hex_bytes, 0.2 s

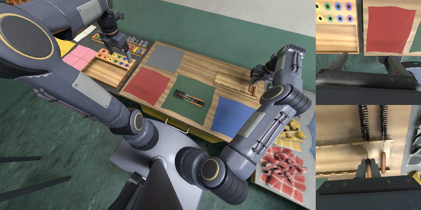R 608 583 415, 0 100 0, 91 0 -42, 13. L -196 410 458, 0 100 0, 87 0 -50, 110. Base. Head 30 66. Camera 1464, 0 92 40, 100 0 0

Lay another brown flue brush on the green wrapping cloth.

7587677287D783473BE8A800800800800800800000800800800800800
